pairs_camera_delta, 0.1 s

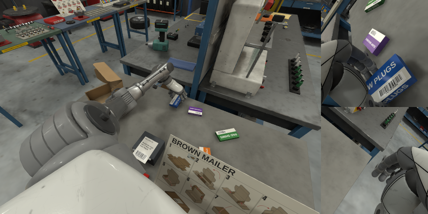R 582 255 299, 0 68 73, 43 -66 61, 79, tips 11 3 134, 25 98 135, 6 99 135, -11 100 131. L 113 -52 965, 15 55 82, -88 -31 37, 49, tips 13 -17 134, 25 -82 135, 7 -83 136, -11 -81 131. Base. Head 48 47. Camera 699, 0 -68 -73

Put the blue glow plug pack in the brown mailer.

R: position x=-1 y=+0 z=-1 rotation rx=+0.1 ry=+0.0 rz=+0.0 grip=+1 thumb thumb_x=+0 thumb_y=+0 thumb_z=+0 ring ring_x=+0 ring_y=+0 ring_z=+0 | L: position x=+0 y=-33 z=-36 rotation rx=-0.1 ry=+0.0 rz=-0.1 grip=-15 thumb thumb_x=+2 thumb_y=-25 thumb_z=-5 index index_x=-1 index_y=+15 index_z=-3 middle middle_x=+0 middle_y=+9 middle_z=-2 ring ring_x=+0 ring_y=+3 ring_z=+0 | head pan=-0.2 tilt=+0.0
